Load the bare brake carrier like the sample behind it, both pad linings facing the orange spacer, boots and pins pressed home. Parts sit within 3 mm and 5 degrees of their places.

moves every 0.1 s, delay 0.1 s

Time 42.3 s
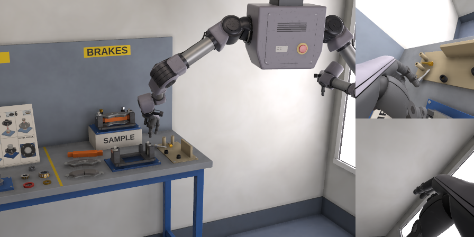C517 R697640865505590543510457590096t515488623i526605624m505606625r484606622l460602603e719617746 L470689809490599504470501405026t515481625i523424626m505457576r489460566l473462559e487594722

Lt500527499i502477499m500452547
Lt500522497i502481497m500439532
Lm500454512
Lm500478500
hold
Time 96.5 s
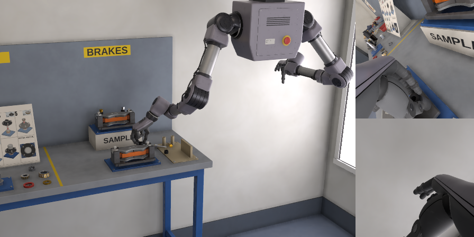C517 R656640934494590543487457589096t515488623i526605624m505606625r484606622l460602603e708617824 L455701810502600500599498515015t515471623i521444624m505437626r488457555l472460551e522624749

L501502498t500508501i501486501m500491499r500502506l500501504
Lt500509501i502482500m500491499r500502508l500501504
Lt500506501i501488501m500495500l500501505
Lt500502500i500496500m500499500r500500504l500501504
L500498500r500500503l500501504
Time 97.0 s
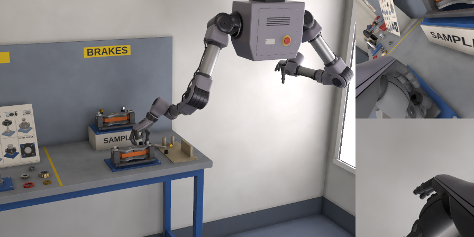C517 R656640934494590543487457589096t515488623i526605624m505606625r484606622l460602603e708617824 L455702809502600500599498515038t514480624i523425625m505427625r489460564l473461556e522624749

L500489500i500502500
L502480501m500499500
L511479505498500500500
L524485511495500500500
L539501519492500499500
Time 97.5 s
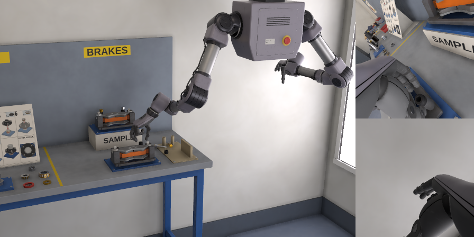C517 R655640934494590543487457589096t515488623i526605624m505606625r484606622l460602603e707617824 L458694811502600498599498515037t515479624i523427625m505427625r489460566l473462559e524624748

L549514523490500499500
L552521524490500499500
L550521524490500500500
L538516519492500500500
L528511514495500499500
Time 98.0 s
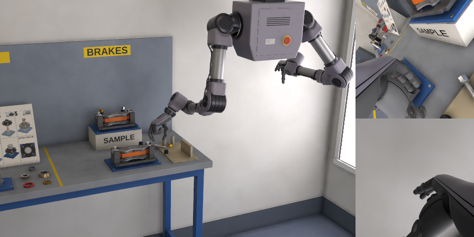C517 R656640934494590543487457589096t515488623i526605624m505606625r484606622l460602603e707617824 L482701822503598481599500515037t515479624i523427625m505427625r489460566l473462559e549635768

L514506506
L504502501499500500500
hold
hold
L500509498
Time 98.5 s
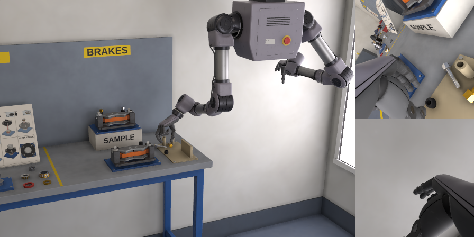C517 R656640934494590543487457589096t515488623i526605624m505606625r484606622l460602603e707617824 L487703824503597477599500515037t515479624i523427625m505427625r489460566l473462559e552636771

L500518496
L500524495
L500526496
L500523497
L500516497
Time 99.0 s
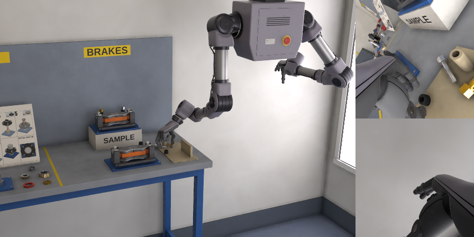C517 R656640934494590543487457589096t515488623i526605624m505606625r484606622l460602603e707617824 L487714822504597477599500515037t515479624i523427625m505427625r489460566l473462559e551636773

L500508498
hold
hold
Lt500499500i500501500m500502500
Lt500496500i500504500m500505500
hold
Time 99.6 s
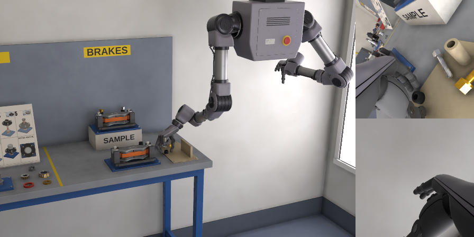C517 R656640934494590543487457589096t515488623i526605624m505606625r484606622l460602603e707617824 L487717821503597478599500515034t515478624i523428625m505428625r489460566l473462559e551636773

Lt500496500i500504500m500505500
Lt500497500i500504500m500505500
Lt500497500i500504500m500505500
Lt500497500i500504500m500505500
Lt500496500i500504500m500505500
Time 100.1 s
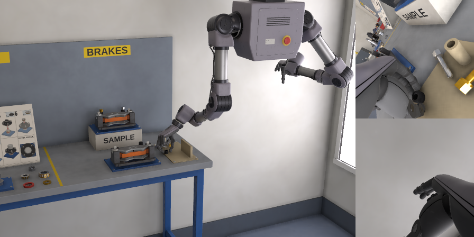C517 R656640934494590543487457589096t515488623i526605624m505606625r484606622l460602603e708617824 L487717821503597478599500515022t515473624i522435625m505436625r489460566l473462559e551636773

Li500504500m500505500
Lt500496500i500499500m500505500
Lt501500500i500501500m500501500
Lt501494499i500504499m500503499r500500499
Lt501488496i499508498m500506497r500500497l500500497
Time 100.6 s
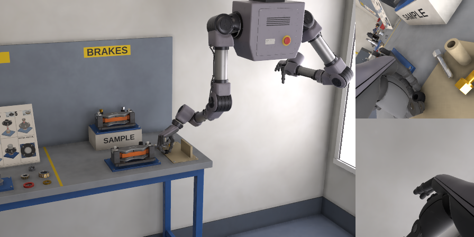C517 R656640934494590543487457589096t515488623i526605624m505606625r484606622l460602603e707617824 L487717821503597478599500515018t515470624i522435626m505440626r489460566l473462559e551636773

Lt501484495i499509497m500508496
Li499509497r500500497
Lt500487496i499510497m500510496r500500497l500500498
Lt500490497i499507498m500508497l500500498
Lt500492498i500505499m500506498r500500497l500500498
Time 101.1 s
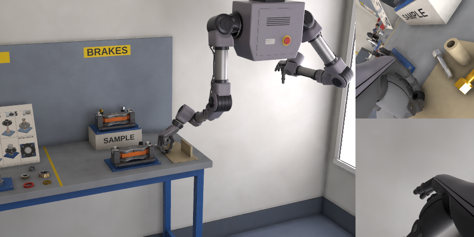C517 R656640934494590543487457589096t515488623i526605624m505606625r484606622l460602603e708617824 L487717821503597478599500515011t515467623i522439625m505442625r489460561l473462555e551636773

Lr500499497l500499498
L500499500l500499498
L500492500r500499497l500499498
L499483500
L493469498501501500500
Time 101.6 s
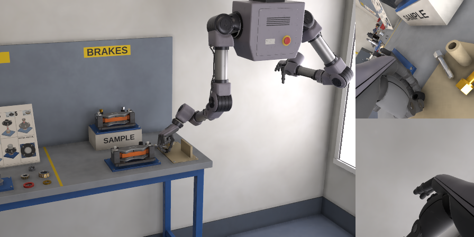C517 R656640934494590543487457589096t515488623i526605624m505606625r484606622l460602603e708617824 L487713821503597478599500515011t515467624i522439625m505442625r488458557l473461552e551636772

L485460494501502500500t499491498r500499499l500499499
L472459488501504500500t499490497
L461465484501505500500t500488497i500505499m500506497l500499499
L452473480501506500500t500490497i500504499
L449480479501506500500t501491497i500503499m500505497
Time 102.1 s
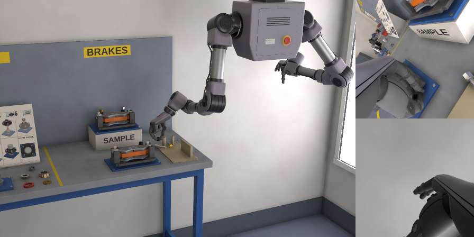C517 R656640934494590543487457589096t515488623i526605624m505606625r484606622l460602603e708616824 L472695815502598480600500508011t514467624i522439625m505442625r488457556l472460551e537632758

L447486478502506500500
L446491478502507500500
L446496477502507500500i500504499m500506498
L445499477502507500500t501489497i500505498m500507497
L448504478502506500500t501488496i500506498
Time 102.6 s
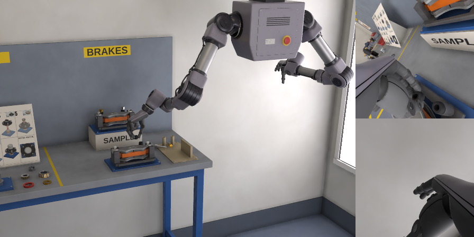C517 R656640934494590543487457589096t515488623i526605624m505606625r484606622l460602603e708616824 L444691803500599483600499496011t515467623i522439625m505442625r488457556l472460551e510616745

L452507481502506501500t501487496m500508496
L464510485502504501500t501486495i500507498
L477511490502503501500t501486496
L490508496
L498504499t500489497i500505499m500507498
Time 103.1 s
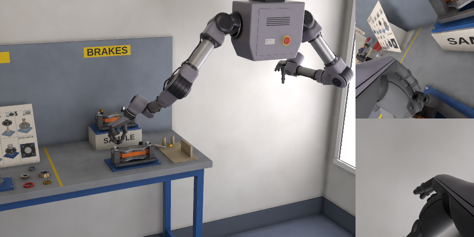C517 R656640934494590543487457589096t515488623i526605624m505606625r484606622l460602603e708617824 L427696797499599486599500489011t515467623i522440625m505442624r488457556l472460551e503612746

L500501500t500491498i500504499m500506498
hold
L500501500
L500504500499500500500t501489497
L501507500
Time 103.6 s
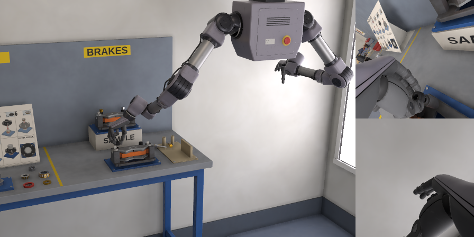C517 R656640934494590543487457589096t515488623i526605624m505606625r484606622l460602603e707617824 L427697797498599485599500489013t514469624i522439625m505441625r488457556l472460551e503613747

L501509500
L501509499
L500507500
L500505500
L500504500t501487496
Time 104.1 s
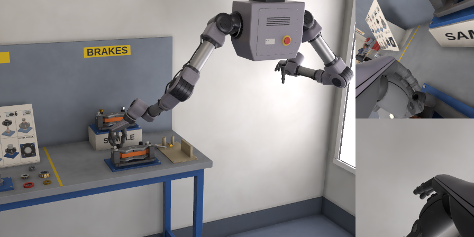C517 R655640934494590543487457589096t515488623i526605624m505606625r484606622l460602603e707617824 L427700796498599485599500489014t514469624i522439625m505441625r488457556l472460551e505615749

Lt501485495i500506498m500508496
Lt502484495m500509496
Lt502483495i500507498
L501502500t502479492i499510497m500512494
L501506500t505464482i499518493m500519490r500500501l500500501
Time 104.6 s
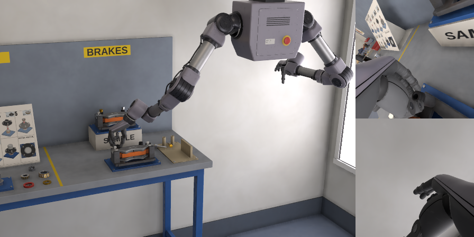C517 R656640934494590543487457589096t515488623i526605624m505606625r484606622l460602603e707617824 L427701797498599485599500489013t514468624i522439625m505441625r488457556l472460551e505616750

L501510500t508452470i498525488m500526484
L501513500500500500500t508452470
L502516499i498525488m500525485r500500499l500500499
L503516499m500524486
L504514499
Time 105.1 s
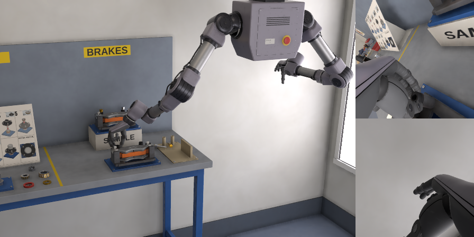C517 R655641934494590543487457589096t515488623i526605624m505606625r484606622l460602603e707617824 L426702797497599484599501488012t510470624i521443623m505443624r488457556l472460551e506617751

L504510498
L504505498
L504500498
L503496498
hold
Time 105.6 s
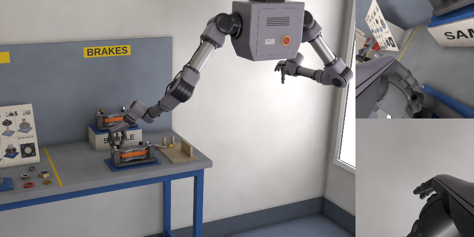C517 R656640934494590543487457589096t515488623i526605624m505606625r484606622l460602603e708617824 L427701797498599485599500489011t510467623i522441624m505440625r488458556l472460551e505616750

L501497499t512453471i498525487m500527483
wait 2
L501498499t506474490i499514495m500515493
L501499499t500499500i500500501m500501500
Lt500501500i500499500m500499500
L501500499
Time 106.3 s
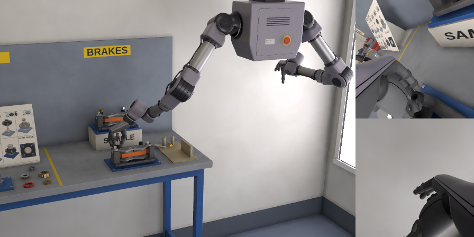C517 R656640934494590543487457589096t515488623i526605624m505606625r484606622l460602603e708617824 L427701797498599485599500489014t510469624i522439626m505439626r488458556l472460551e505616750

L501501499t500500499i500500499m500500499
L501502499
Lt500504499i500497499m500497499
L500502499t502508500i501492499m500492499r500502504l500502504
Lt504510501i501486500m500488499r500503506l500501504
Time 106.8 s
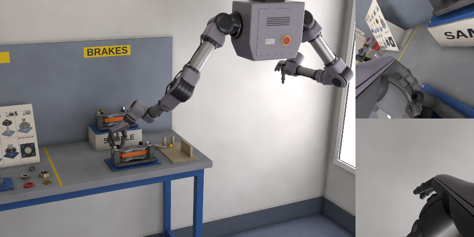C517 R656640934494590543487457589096t515488623i526605624m505606625r484606622l460602603e708617824 L427701797498599485599500489020t510471623i522436625m505436625r488458556l472460551e506616750

Li501488501m500492500r500502508l500501504
Lt503503501i500496501m500497500l500501505
L500498501i500502501r500500504
L500489501i500504500l500501504
L500480501r500500502
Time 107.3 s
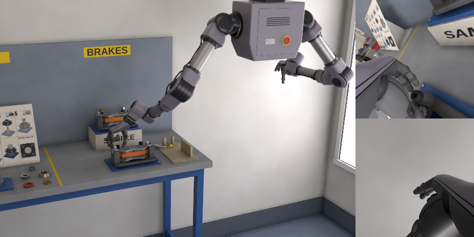C517 R656640934494590543487457589096t515488623i526605624m505606625r484606622l460602603e708617824 L427701797498599485599500489037t515479624i523426626m505427625r489460565l473462558e505615749

L500474501
L500475502
L500484502
hold
L501500500
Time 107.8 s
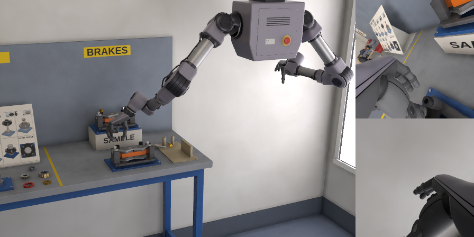C517 R656640934494590543487457589096t515488623i526605624m505606625r484606622l460602603e708617824 L427690797498599485599500489036t515479624i523428625m505427625r489460566l473462560e500608743

hold
hold
Lt500503501i500495501m500505498
Lt500513502i501485502m500517488
Lt500525501i502474501m500528467
Lt500528498i502474498m500523458
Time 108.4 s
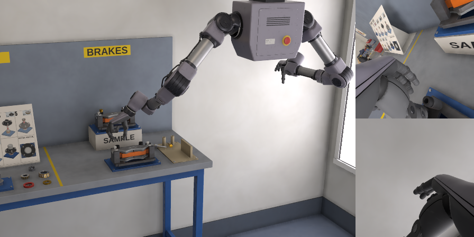C517 R656640934494590543487457589096t515488623i526605624m505606625r484606622l460602603e708617824 L427690797498599485599500489047t515491626i524412628m505445611r489460566l473462560e500608743

Lt501521497i502483497m500512464
Lm500502481
Lt500504499m500500492
hold
L500499500t500499500i500501500
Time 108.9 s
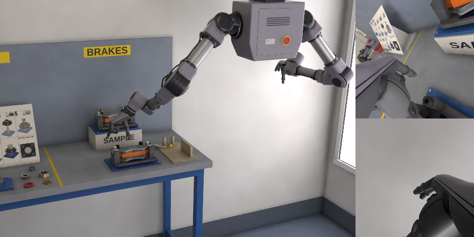C517 R656640934494590543487457589096t515488623i526605624m505606625r484606622l460602603e707617824 L427690797498599485599500489070t515512623i526398626m505456574r489460566l473462560e500608744

L502496502500502499500t500495501i500504500
L505493505501504498500t500492501i499507500
L509492510503509497500t500490501i500506499
L514494515504512495500t500490500
L518496519505516493500t500489500i500505499
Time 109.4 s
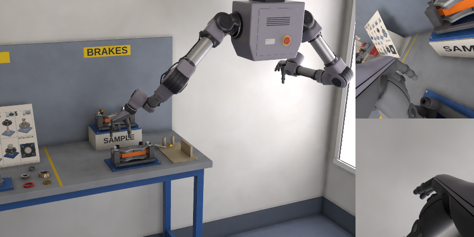C517 R656640934494590543487457589096t515488623i526605624m505606625r484606622l460602603e708617824 L431688801501599488597496478053t515501624i525408626m505456574r489460566l473462560e498603740

L521499522506518492500t499489500i499507500
L522501523506519492500t500489500i499510500
L521503523506519492500t500489500i499511500
L521504524506519491500t500489500i499511500
L521505524506519491500t500491500i499511500
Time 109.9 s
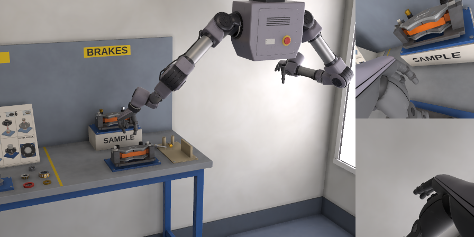C517 R656640934494590543487457589096t515488623i526605624m505606625r484606622l460602603e707617824 L442688813513599496583487446030t515484624i523422626m505456574r489460566l473462560e496601740

L521507523506518492500t500492500i499511500
L521508523506518492500t500493500i499506500
L521509523506519491500t500498500i500504500
L520509524506519491500t500497500
L521510523506519492500t500492498i499511497m500500499r500500499l500500499
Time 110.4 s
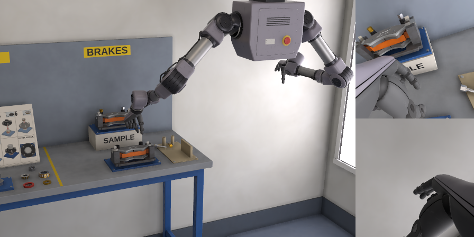C517 R656640934494590543487457589096t515488623i526605624m505606625r484606622l460602603e707617824 L454693826527596500558484421017t515476624i522432626m505456574r489460566l473462560e497607746

L521511524506519492500t500499500i500501500m500500501r500499500l500500499
L521513523506519492500t500500501m500500501r500499500l500500501
L520514523506519492500t500503501m500500501r500500501l500500501
L518516521505517493500
L515516518504514494500
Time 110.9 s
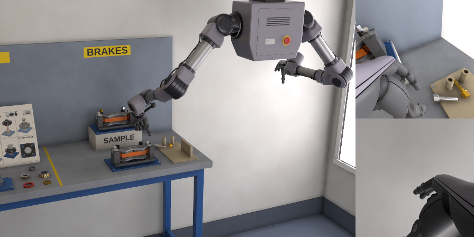C517 R656640934494590543487457589096t515488623i526605624m505606625r484606622l460602603e707617824 L465699838540592499527487405014t515474625i522433626m505456575r489460566l473462560e499616760

L511515512503509496500
L506512506501505498500
L502507501500502499500
L500502501500501500500
hold
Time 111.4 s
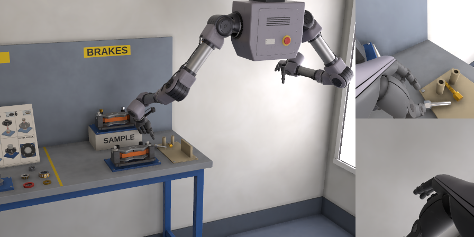C517 R656640934494590543487457589096t515488623i526605624m505606625r484606622l460602603e707617824 L468704841544590497517489402014t515475625i522433626m505456575r489460567l473462560e500620769

hold
L503508500
L505517500
L508524500500500499500
L507526500
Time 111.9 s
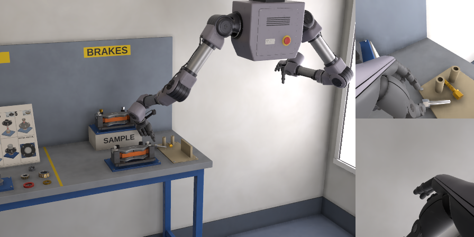C517 R656640934494590543487457589096t515488623i526605624m505606625r484606622l460602603e707617824 L470710841544590497517489402014t515475625i522433626m505456575r489460567l473462560e503623773

L506522500
L504516500
L502509499
hold
hold
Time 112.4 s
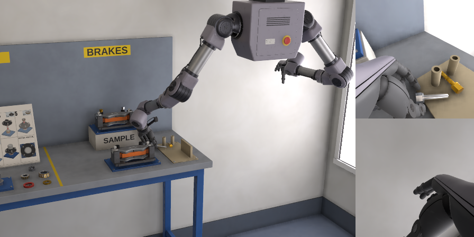C517 R656640934494590543487457589096t515488623i526605624m505606625r484606622l460602603e707617824 L472717841544590498517489402014t515475625i522434626m505456575r489460567l473462560e504624778

Lt500497500i500502500
Lt500494500i499505500
Li500506500
Lt500495500i499506500
Lt500495500i499506500
Lt500495500i499506500
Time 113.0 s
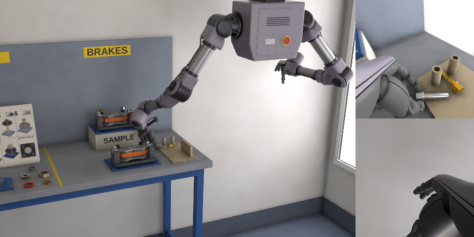C517 R656640934494590543487457589096t515488623i526605624m505606625r484606622l460602603e707617824 L472717841544590498517489402005t515469625i522439626m505456575r489460567l473462560e504624778

Lt500496499i499505498m500500499r500500499l500500499
L501501499t501490496i499511495m500500497r500500497l500500498
Lt502483494i499516493l500500497
Lt502487496i499511496m500500497r500500497
Lt503492498i500506498m500500497r500500497l500500498
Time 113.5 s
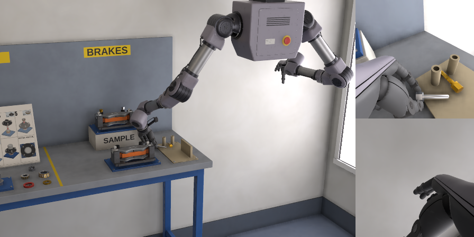C517 R656640934494590543487457589096t515488623i526605624m505606625r484606622l460602603e708617824 L472718841544590497517489402003t513467624i521442625m505456572r489460564l473462557e504625778

Lm500500497r500500497l500500498
Lm500500497r500500497l500500498
Lm500500497r500500497l500500498
hold
L500498500t502491497i499508497m500500497r500499498l500499498
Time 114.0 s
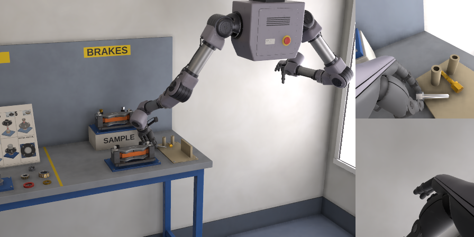C517 R656640934494590543487457589096t515488623i526605624m505606625r484606622l460602603e708617824 L472717841544590497517489402003t514468624i521441625m505456567r489460559l473462554e504624778

L500491500t503486495i499513495m500500497
L499483499499498501500t503485495i499514494r500499498l500499498
L496473493495493506500t503484495i499515494m500499498r500499498
L495466488490488511500t504482494i499517493l500499499
L496467485487484515500t504478492i498521491m500499499r500499499l500499499
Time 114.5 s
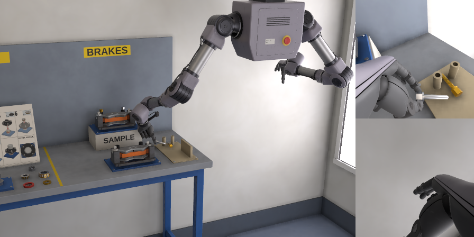C517 R656640934494590543487457589096t515488623i526605624m505606625r484606622l460602603e708617824 L470707838537593494527483405003t514467624i521442625m505455564r488458556l473461552e506622763

L495470486486481518500t505475490i498524489
L494474485485479520500t506472488i498526486l500499499
L493477484484479521500t508469486i498529484r500499500
L492479483484479521500t509468485i498530483
L491481483484479521500
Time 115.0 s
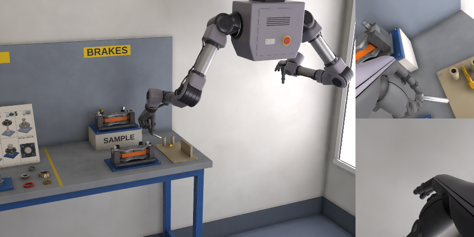C517 R656640934494590543487457589096t515488623i526605624m505606625r484606622l460602603e708617824 L466694830509597477565477427001t512466623i521443625m505455563r488457556l472460551e516624753

L491483482483478520500
L492484484482478520500
L491485484482478520500
L491487483482479520500
L491489483482479520500
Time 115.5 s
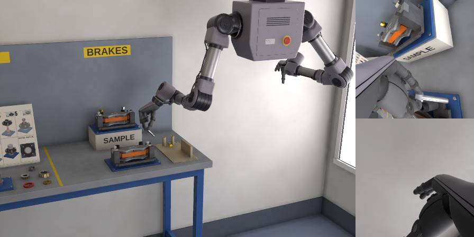C517 R656640934494590543487457589096t515488623i526605624m505606625r484606622l460602603e707617824 L461685820490586449593489464001t512466623i521443625m505455563r488457556l472460551e528632765

L491490483482479520500
L491493484482479520500
L490496484483480519500t511468485
L492502488486484515500
L494506491490489511500
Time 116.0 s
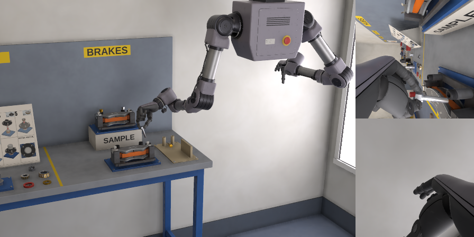C517 R656640934494590543487457589096t515488623i526605624m505606625r484606622l460602603e707617824 L456681811488564424599516498002t512466624i521443625m505455563r488457556l472460551e529635781

L497506495494494506500
Lt510470487i498528485m500500499
Lt509478491i498521490r500500499
L500500500500500500500t509485495i499514494l500500499
hold
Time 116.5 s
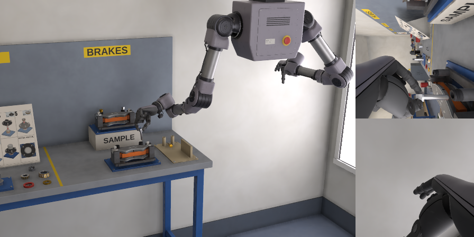C517 R656640934494590543487457589096t515488623i526605624m505606625r484606622l460602603e707617824 L455682809489559420598522502003t516467624i521442625m505455562r488457555l472460551e529635785

Lt506484495
L501501501499500504500t503484495
L502502501498500508500
L503506501498500509500t501483495l500500501
L502508500499500507500
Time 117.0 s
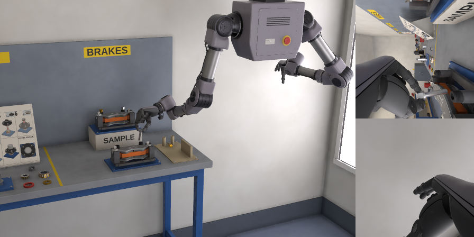C517 R656640934494590543487457589096t515488623i526605624m505606625r484606622l460602603e707617824 L456683809484556419595530502004t518468624i521442625m505455562r488457555l472460550e530635786

L500509500
L500508500
L500506500500500500500t503482494i498516494r500500501
Lt505479492i499520491
Lt506477491i498523490
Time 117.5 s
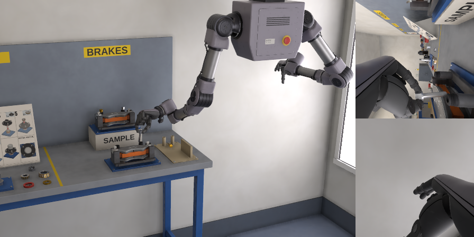C517 R656640934494590543487457589096t515488623i526605624m505606625r484606622l460602603e707617824 L455686810482555418594534502002t514466624i521441625m505455562r488457556l472460551e530635788

Lt507474489i498527487
Lt507470486i497531483
L502507499502500499500t508469486i498533482
L502511498505500499500t508470486
L502511497510500498500i498532482
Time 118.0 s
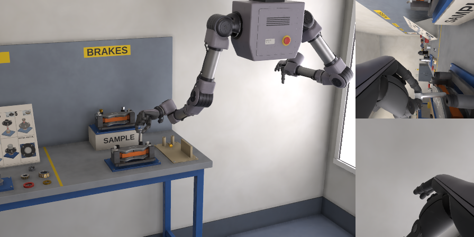C517 R655640934494590543487457589096t515488623i526605624m505606625r484606622l460602603e707617824 L454686810481558421594535503000t512463623i522440626m505455562r488457556l472460551e530635788

L504510495516500496500t506471486
L506510494519500496500
L506510494520500496500
L506509494520500496500
L503505494519500497500
